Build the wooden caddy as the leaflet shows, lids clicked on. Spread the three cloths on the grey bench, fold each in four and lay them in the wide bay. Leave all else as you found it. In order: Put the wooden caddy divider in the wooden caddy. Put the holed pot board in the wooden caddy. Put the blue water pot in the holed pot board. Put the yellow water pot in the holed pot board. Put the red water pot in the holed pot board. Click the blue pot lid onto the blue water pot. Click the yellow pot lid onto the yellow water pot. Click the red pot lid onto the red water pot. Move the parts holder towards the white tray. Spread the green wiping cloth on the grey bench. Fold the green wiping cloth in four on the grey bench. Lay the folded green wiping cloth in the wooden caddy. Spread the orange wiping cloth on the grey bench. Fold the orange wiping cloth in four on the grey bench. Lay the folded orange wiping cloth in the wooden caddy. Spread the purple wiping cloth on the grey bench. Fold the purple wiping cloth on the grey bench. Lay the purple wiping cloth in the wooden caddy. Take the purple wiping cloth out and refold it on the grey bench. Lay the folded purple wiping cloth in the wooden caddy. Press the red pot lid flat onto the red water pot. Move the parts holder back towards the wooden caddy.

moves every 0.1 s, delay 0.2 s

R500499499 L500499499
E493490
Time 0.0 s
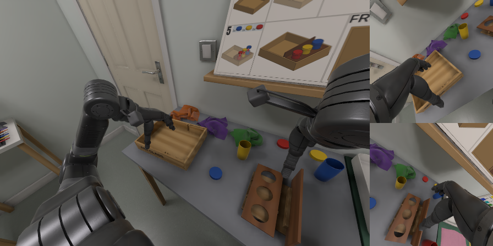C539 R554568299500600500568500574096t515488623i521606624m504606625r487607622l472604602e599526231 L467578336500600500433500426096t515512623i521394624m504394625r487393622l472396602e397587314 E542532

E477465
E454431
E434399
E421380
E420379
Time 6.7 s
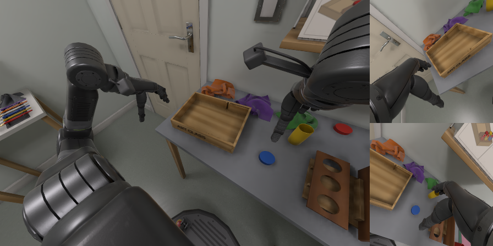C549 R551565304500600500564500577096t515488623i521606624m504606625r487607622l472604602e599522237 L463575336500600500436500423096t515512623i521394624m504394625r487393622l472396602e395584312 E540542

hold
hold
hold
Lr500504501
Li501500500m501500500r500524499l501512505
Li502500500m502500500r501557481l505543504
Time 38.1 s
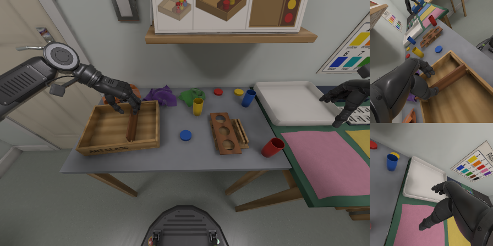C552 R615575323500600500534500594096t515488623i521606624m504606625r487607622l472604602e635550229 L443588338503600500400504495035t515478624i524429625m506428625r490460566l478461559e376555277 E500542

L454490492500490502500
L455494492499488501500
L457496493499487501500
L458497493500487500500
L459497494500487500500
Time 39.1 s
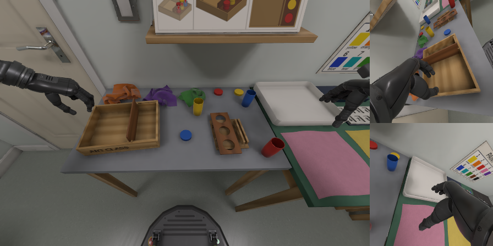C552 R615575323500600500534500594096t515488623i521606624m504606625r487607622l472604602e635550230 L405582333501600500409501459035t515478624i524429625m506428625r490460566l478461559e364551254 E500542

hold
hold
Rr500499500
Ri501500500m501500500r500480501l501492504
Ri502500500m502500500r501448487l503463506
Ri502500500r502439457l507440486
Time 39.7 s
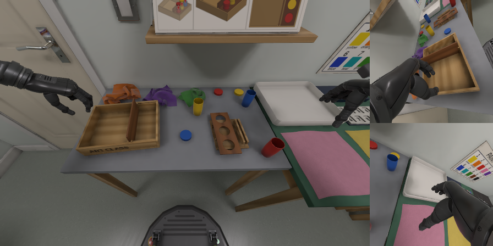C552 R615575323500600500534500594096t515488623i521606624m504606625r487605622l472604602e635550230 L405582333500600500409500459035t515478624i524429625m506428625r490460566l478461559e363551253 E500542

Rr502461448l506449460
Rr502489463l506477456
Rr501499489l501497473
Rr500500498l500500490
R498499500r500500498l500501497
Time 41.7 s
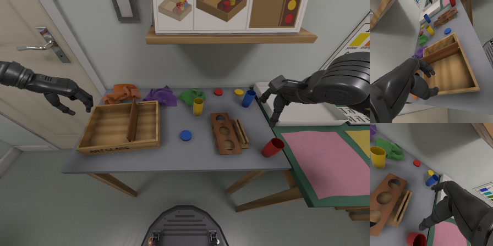C552 R569584330500600500510500600096t515488623i523606624m506606625r490540566l479539560e630547256 L405583333500600500409500459035t515478624i524429625m506428625r490460566l478461559e364551253 E500542

R456512496500494500500
R459514495500494500500
R464517495500494500500e484503525
R474521497501496501500e487506518
R483524499501497501500e491509512
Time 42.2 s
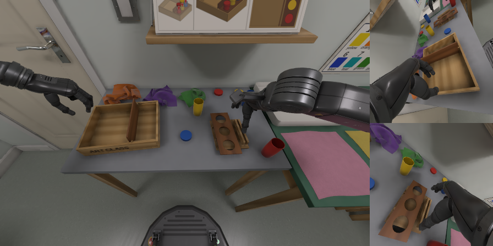C552 R547591329501600500499500600096t515488623i523606624m506606625r490540566l479539560e621548272 L405583333500600500409500459035t515478624i524429625m506428625r490460566l478461559e364551253 E500542

R492524499
R497520499500499500500
R499512499
hold
hold
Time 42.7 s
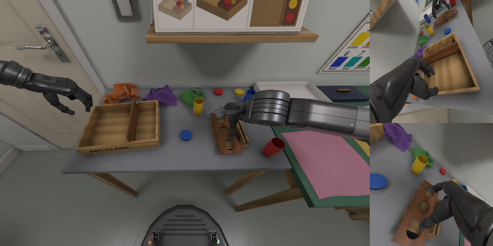C552 R540602329500600500495500600096t515488623i523606624m506606625r490540566l479539560e617552278 L405582332500600500409500459035t515478624i524429625m506428625r490460566l478461559e364551252 E500542

hold
hold
hold
R503499499
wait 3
R501500499
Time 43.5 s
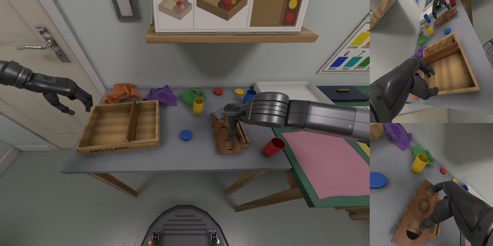C552 R540602329500600500495500600096t515488623i523606624m506606625r490540566l479539560e617552278 L405582332500600500409500459035t515478624i524429625m506428625r490460566l478461559e364551252 E500542

R500502499
R500504499
R500505499
R500505500
R500505500
R500505499
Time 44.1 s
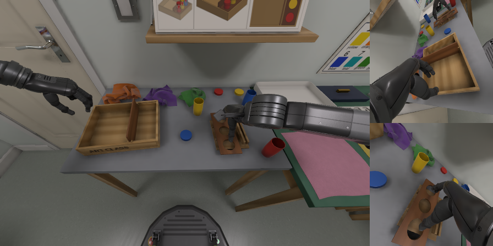C552 R540604329500600500495500600096t515488623i523606624m506606625r490540566l479539560e617553278 L405582332500600500409500459035t515478624i524429625m506428625r490460566l478461559e364551253 E500542

R500505499
R500505499
R501505499
R501505499
R501506499
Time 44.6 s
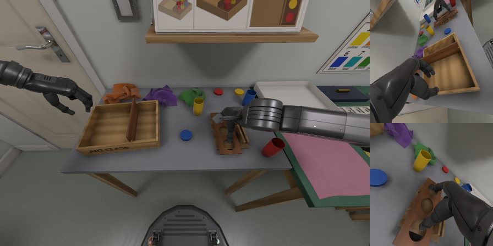C552 R540607329500600500495500600096t515488623i523606624m506606625r490540566l479539560e617555278 L405582332500600500409500459035t515478624i524429625m506428625r490460566l478461559e364551253 E500542

R501506499
R501505499
R501503500
hold
R500500499
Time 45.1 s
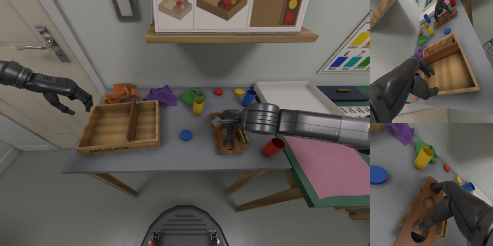C552 R540610329500600500495500600096t515488623i523606624m506606625r490540566l479539560e617556278 L405582332500600500409500459035t515478624i524429625m506428625r490460566l478461559e364551252 E500542

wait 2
Rt500503501i500494501m500497500
Rt500505501i500492501m500495500
Ri500493501m500495500
Rt500505501i501495500m500495500
Rt500506500i501495500m500495500
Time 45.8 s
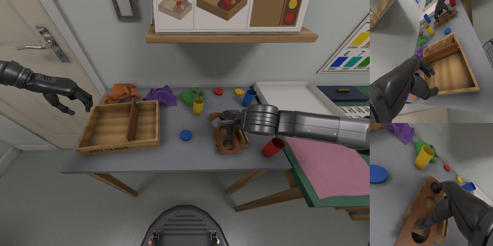C552 R540611329500600500495500600096t515491624i523599625m506603625r490540566l479539560e617557278 L405582332500600500409500459035t515478624i524429625m506428625r490460566l478461559e364551252 E500542

Ri500496500m500495500
Rt500502500i500499500m500495500
Rt500498500i499500500m501495500
Rm501495500
Rt500503500m501500500
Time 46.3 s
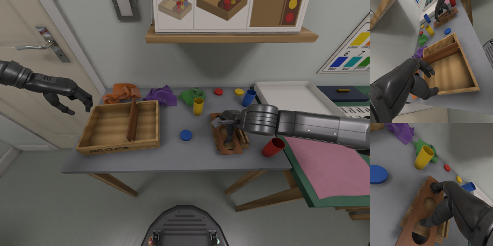C552 R540611329500600500495500600083t515496624i524594625m506595625r490540566l479539560e617557278 L405582332500600500409500459035t515478624i524429625m506428625r490460566l478461559e364551252 E500542

Rt500510501i500497500m500499500r500500499l500500499
Rt500516502i500494501m499496500r500500497l500500497
Rt500516502i500492501m499492500l501500497
Rr500500497
Ri500491501m500491500r500500497l501501497
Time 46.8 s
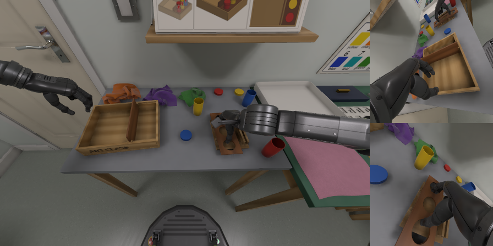C552 R540611329500600500495500600081t515498624i523594625m507594625r490540565l479539558e617557278 L405582332500600500409500459035t515478624i524429625m506428625r490460566l478461559e364551252 E500542

Rr500500497
Rt501515501r500500497l500500498
Rr500500497l500500498
R501496499
R501493499r500501498l500501498
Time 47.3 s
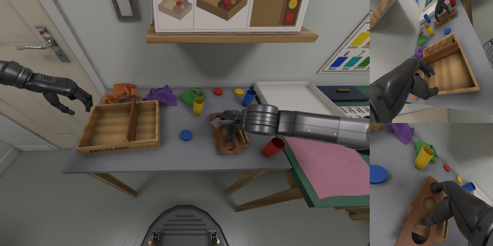C552 R540611329500600500495500600080t515498625i523593626m506593625r490540560l479540554e617557278 L405582332500600500409500459035t515478624i524429625m506428625r490460566l478461559e364551252 E500542

R501490499
R500488499
R500487499r499501499l500501499
R500488499
R501489500
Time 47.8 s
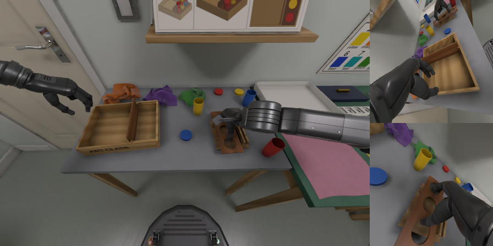C552 R540607329500600500495500600080t516498625i524593626m506593625r491541558l479541552e617555278 L405582332500600500409500459035t515478624i524429625m506428625r490460566l478461559e364551252 E500542

R501492500r500501499
R501496499
R501498499
hold
hold
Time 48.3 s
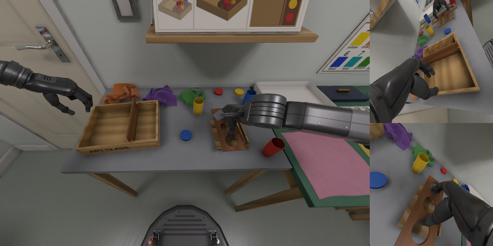C552 R540603329500600500495500600080t516498625i524593626m506593625r490542556l478541551e617553278 L405582332500600500409500459035t515478624i524429625m506428625r490460566l478461559e364551252 E500542

R494494496
R487489492
R479484489
R474483488
R470484490
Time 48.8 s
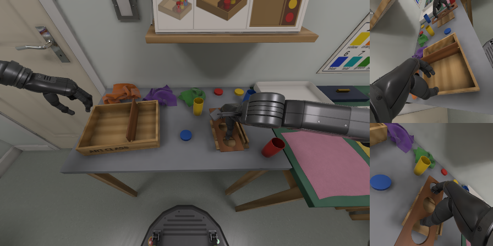C552 R536601327500600500495500600080t516498625i524593626m506593625r490542556l478541551e615552280 L405582332500600500409500459035t515478624i524429625m506428625r490460566l478461559e364551252 E500542

R469487493e473490524
R468490497e469491524
R466493498e467493524
R465494499
R465494500
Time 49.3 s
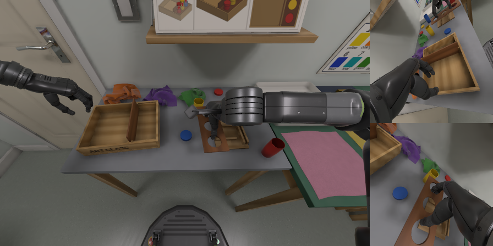C552 R522595324501600500495500600080t516498625i524593626m506593625r490542556l478541551e603548292 L405583332500600500409500459035t515478624i524429625m506428625r490460566l478461559e364551253 E500542

R465496501500499501500
R464497501
R465498502
R466498504
R466500507500499500500
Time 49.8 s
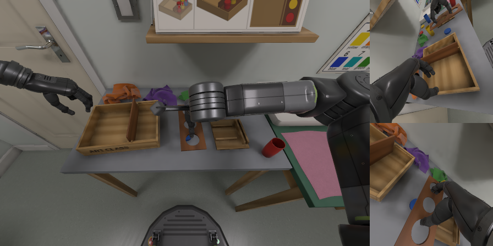C552 R501593325500600500494500600080t516498625i524593626m506593625r490542556l478541551e585546302 L405582332500600500409500459035t515478624i524429625m506428625r490460566l478461559e364551252 E500542

R467500510500498501500
R467501512501498501500
R468501513501498501500
R467502513
R468502513501498501500
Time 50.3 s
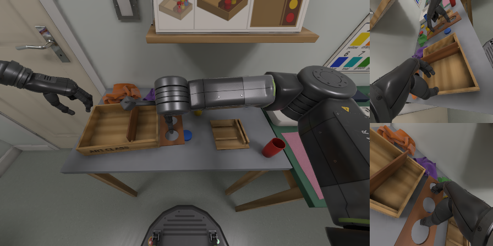C552 R484593330500600500492500600080t516498625i524593626m506593625r490542556l478541551e568546307 L405582332500600500409500459035t515478624i524429625m506428625r490460566l478461559e364551252 E500542

R468503512
R469505511
R469509509
R471512508
R477511506
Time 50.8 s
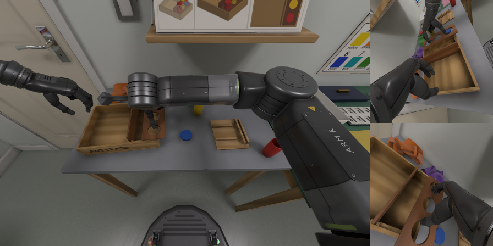C552 R467596337499600500490500599080t516498625i524593626m506593625r490542556l478541551e552547308 L405582332500600500409500459035t515478624i524429625m506428625r490460566l478461559e364551252 E500542

R484508503
R493503501
hold
hold
R501499499
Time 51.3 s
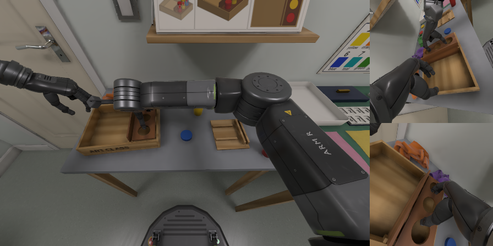C552 R458601339499600500489499599080t516498625i524593626m506593625r490542556l478541551e541550307 L405582332500600500409500459035t515478624i524429625m506428625r490460566l478461559e364551252 E500542

hold
R501500499
R501501500500499501500
R501502501
R502502501500500501500
R501501500
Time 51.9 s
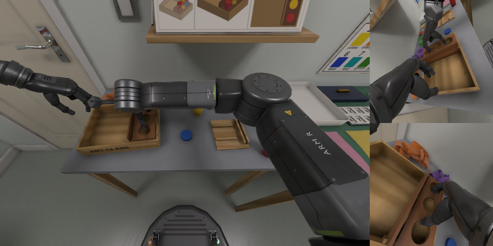C552 R458601339499600501489499599080t516498625i524593626m506593625r490542556l478541551e541550307 L405582332500600500409500459035t515478624i524429625m506428625r490460566l478461559e364551252 E500542

hold
hold
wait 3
R501499499500500499500
R501500499
R501501499
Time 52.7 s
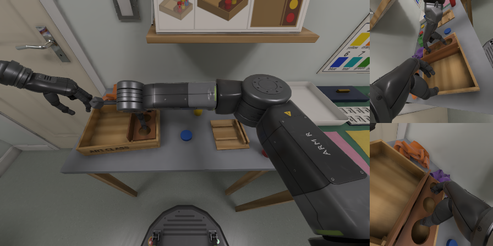C552 R458602340498600500489499599080t516498625i524593626m506593625r490542556l478541551e541551307 L405582332500600500409500459035t515478624i524429625m506428625r490460566l478461559e364551252 E500542

R501501499
R501501499
R501501499
R501502499
hold
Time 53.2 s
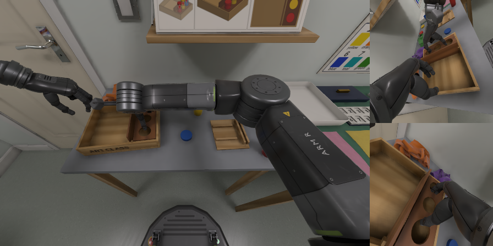C552 R458603340499600500489500599080t516498625i524593626m506593625r490542556l478541551e541551307 L405582332500600500409500459035t515478624i524429625m506428625r490460566l478461559e364551252 E500542

R501501499
R501499499
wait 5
Rt501509501i500496500m499495500
Rt500501500i500499500m500499500
Rt500499500i500501500m500501500
Rt500499500i500501500m500502500
Rt500499500i500502500m500502500
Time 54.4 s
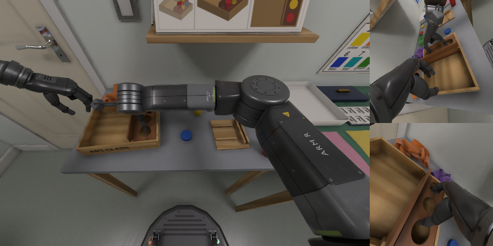C552 R458604340499600500489500599083t516496624i524594626m506594625r490542556l478541551e541552307 L405582332500600500409500459035t515478624i524429625m506428625r490460566l478461559e364551252 E500542

Rt500498500i500503500m500503500
Rt500495499i500503501m500508500r500499502l500499501
Ri500504501r500499504l500499503
Ri500505500r500499503l501497504
Rr500499506l501499505
hold
Rr500500504l500500502
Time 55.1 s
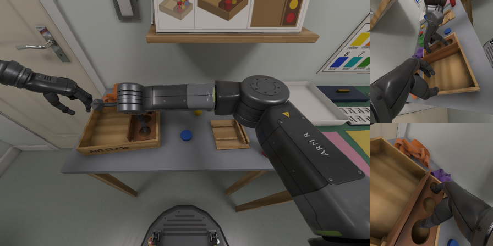C552 R458604340499600500489500599096t516491624i524600626m506603626r490541559l478540553e541552307 L405582332500600500409500459035t515478624i524429625m506428625r490460566l478461559e364551252 E500542

Ri500501500r500500502l500500502
Rr500500502
Rl500500502
hold
hold
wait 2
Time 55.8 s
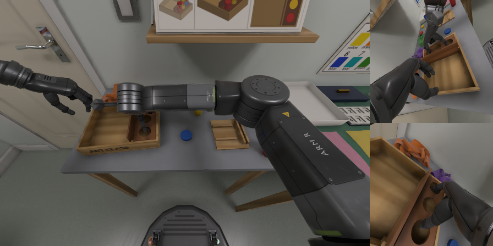C552 R458604340499600500489500599096t516490623i524603625m506603625r490540566l478539560e541552307 L405582332500600500409500459035t515478624i524429625m506428625r490460566l478461559e364551252 E500542

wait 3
R501494499
R501489498
R501486499
R501486499
R501487499
R501488499
R501491499
